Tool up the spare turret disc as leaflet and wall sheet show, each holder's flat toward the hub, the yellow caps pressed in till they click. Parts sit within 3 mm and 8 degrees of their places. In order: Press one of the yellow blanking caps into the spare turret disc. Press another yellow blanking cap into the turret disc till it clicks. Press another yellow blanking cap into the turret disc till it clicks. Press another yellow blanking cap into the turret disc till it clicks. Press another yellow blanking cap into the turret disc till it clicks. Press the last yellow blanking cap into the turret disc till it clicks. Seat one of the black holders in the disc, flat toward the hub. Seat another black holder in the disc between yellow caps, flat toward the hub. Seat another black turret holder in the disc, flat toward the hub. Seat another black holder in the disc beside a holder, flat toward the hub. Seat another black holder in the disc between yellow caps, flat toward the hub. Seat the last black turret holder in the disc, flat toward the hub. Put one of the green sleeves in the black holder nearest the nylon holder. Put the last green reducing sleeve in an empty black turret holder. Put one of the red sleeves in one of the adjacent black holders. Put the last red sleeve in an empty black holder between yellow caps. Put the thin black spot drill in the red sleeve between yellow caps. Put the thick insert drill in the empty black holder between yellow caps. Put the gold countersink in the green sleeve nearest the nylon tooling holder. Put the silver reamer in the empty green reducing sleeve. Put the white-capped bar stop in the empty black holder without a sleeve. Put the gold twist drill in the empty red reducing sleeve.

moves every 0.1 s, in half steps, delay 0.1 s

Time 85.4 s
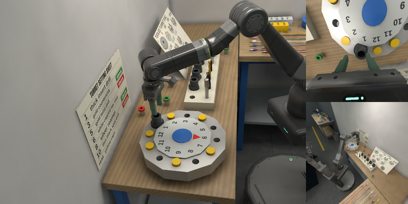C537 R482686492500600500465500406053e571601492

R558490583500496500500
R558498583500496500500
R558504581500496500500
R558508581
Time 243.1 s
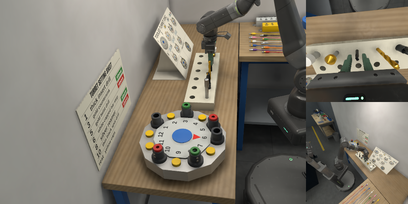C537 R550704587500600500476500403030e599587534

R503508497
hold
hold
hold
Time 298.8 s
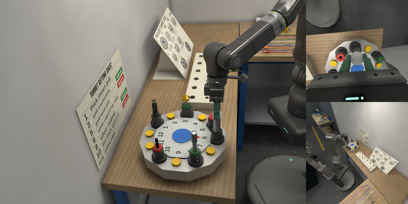C537 R535680455496598481477481405035e615578491

R503500505
R503502505502500500500
R502502502506500499500
R502502500510500498500
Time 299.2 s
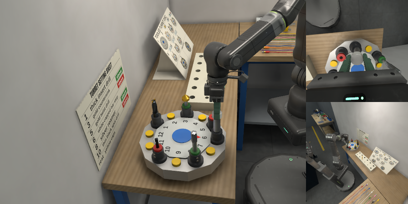C537 R535680455496598481477480405035e615578491

R502502498514500497500
R501500496516500496500
R501500494518500496500
R500500492518500496500
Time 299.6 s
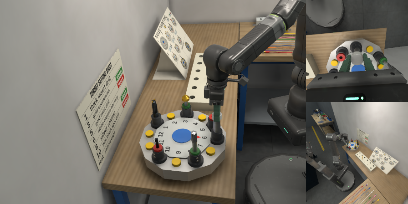C537 R535681453498600491477490403035e612580487

R500500492516500496500
hold
R502498500502500500500
R502496501
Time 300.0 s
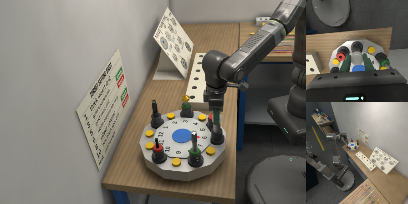C537 R534682452500600500477500403035e610581484

hold
R500498502
R502512502
R502526502
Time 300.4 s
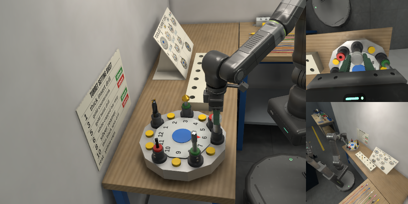C537 R534684452500600500476500403035e610581484

R502530502
R502526502
R502514502
hold
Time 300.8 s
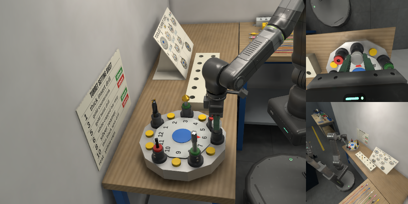C537 R534688452500600500477500403035e608582482

hold
R502504502500500500512
hold
R502502502
hold
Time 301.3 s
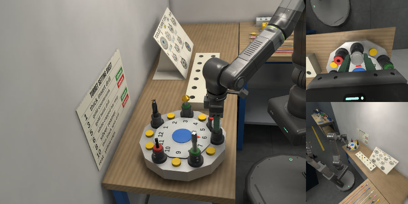C537 R534689452500600500477500403047e608582482

R502496502
R502492502
R500478502
R502464508
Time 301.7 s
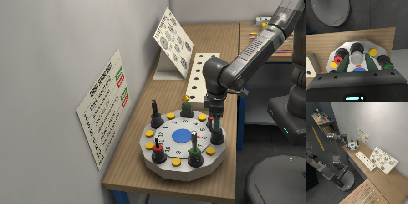C537 R534687452500600500477500403047e608582483

R506456536
R509456566500500500483
R508470590
R512486604
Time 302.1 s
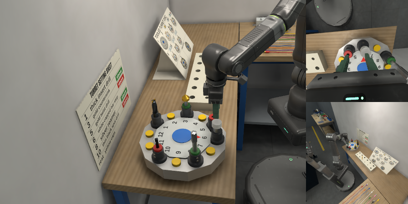C537 R536679465500600500477500403047e614578490

R512494606
R512496606
R511498608
R511498608
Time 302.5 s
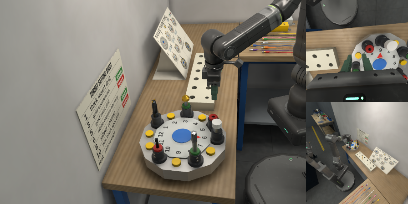C537 R538678488500600499477499403030e620576498

R512500606
R512500606
R511498608
R511498608
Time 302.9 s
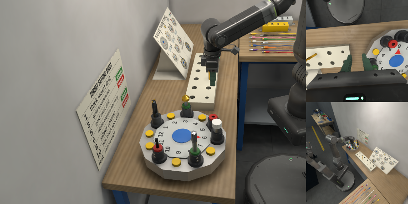C537 R541678515500600499477499403030e622576504

R510498606
R510498606
R510500606
R510500606
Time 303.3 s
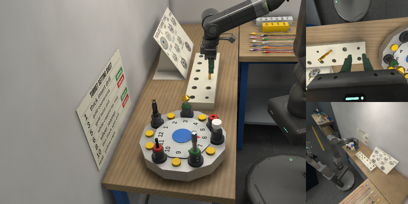C537 R543677538500600499477499403030e620576508

R510500606
R510502606
R511510600
R508516588
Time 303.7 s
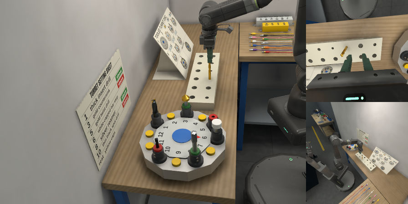C537 R545679560500600499477499403030e615578515

R506524562
R504528536
R502518516
R501506504
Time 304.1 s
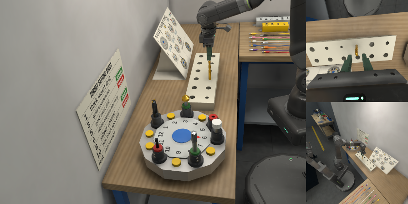C537 R545683568500600499477499403030e610579520

hold
hold
hold
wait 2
R501498496
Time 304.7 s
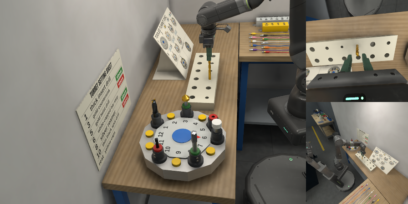C537 R545683568500600500477500403030e610579520

hold
hold
hold
R502532498
R503562497
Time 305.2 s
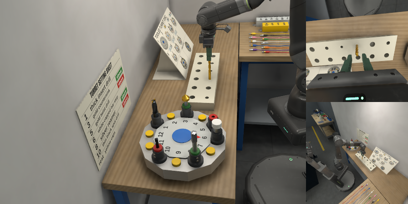C537 R546686567500600500477500403030e609580520

R502570500
R502564500
R502556500
R502544498500500500470
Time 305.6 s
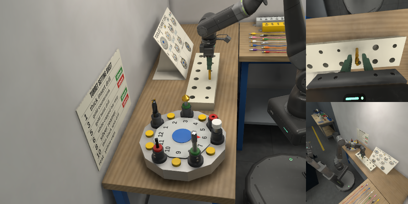C537 R546701568500600500477500403030e602583524

R502526498
R502510498
hold
hold
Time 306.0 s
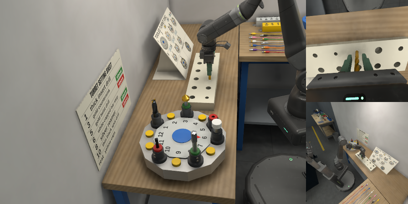C537 R546705567500600500477500403015e600584525

hold
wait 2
R502482500
R502464500
R502446500
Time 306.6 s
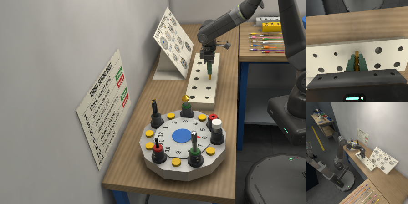C537 R546702568500600500477500403011e602583524

R501438494
R498436466
R495442435496500501500
R492454413494500501500
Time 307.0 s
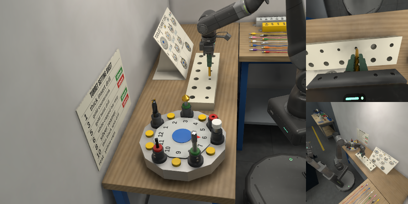C537 R545689563500600499476499403011e610579518

R491468406494500501500
R490476402494500501500
R489478400492500502500
R489480400492500502500
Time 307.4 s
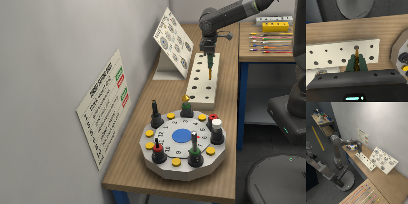C537 R543682542499600495476495403011e617577511

R489482400494500501500
R489480400494500501500
R490480402492500502500
R490480402492500502500
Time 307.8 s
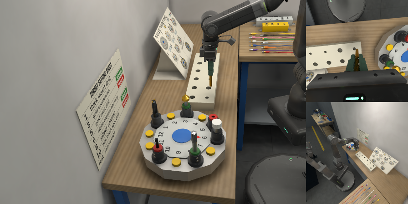C537 R540678518498600491476490403011e621576506

R489480400492500502500
R489480400492500502500
R490480402494500501500
R490482402494500501500
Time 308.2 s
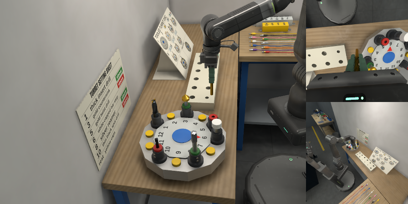C537 R537673496497599486476486404011e623576502

R490486402492500502500
R489492408
R491500418494500501500
R493514442
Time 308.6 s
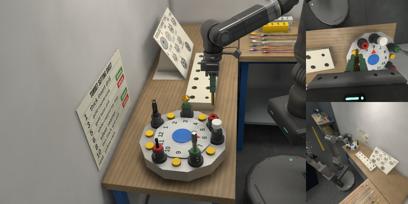C537 R535671478496599483476483404011e621576498

R496522466
R499514486
R501504496
hold
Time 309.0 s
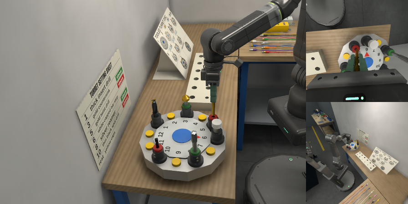C537 R535675471496598482476481405011e619577497

hold
R500498502
hold
R500498502
R501498504
hold
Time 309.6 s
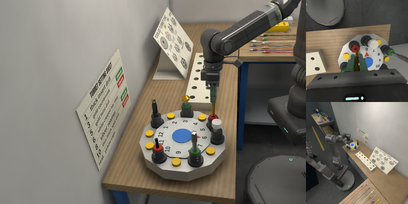C537 R534675472496598482477481405011e619577497

hold
hold
R502508500
R502518500
R500514502
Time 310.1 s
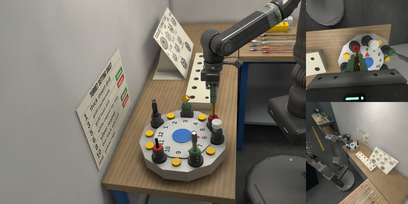C537 R534677472496598482477481405011e618577497

R503504505
R504502507
R503502505
R501502504502498498500
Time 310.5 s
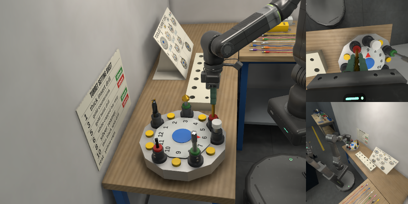C537 R535678472496598481477481405011e618577497

R500502502505500497500
R502504498510500498500
R501502496514500499500
R501502494516500496500
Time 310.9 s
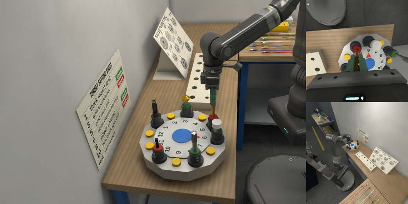C537 R534678471497599488477488404011e617577495

R498502492518500496500
R498502492518500496500
R500502492514500497500
hold
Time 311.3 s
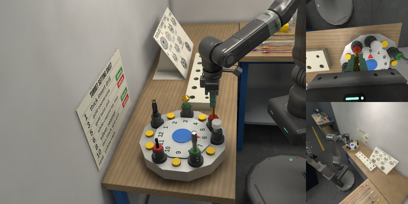C537 R534679469500600500476500403011e613579492

R500498500502500500500
R500498500
hold
hold
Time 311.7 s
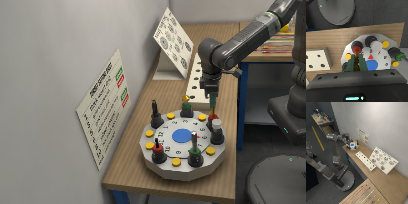C537 R534679469501600500476500403011e613579491

hold
R504498499
R504500499
hold
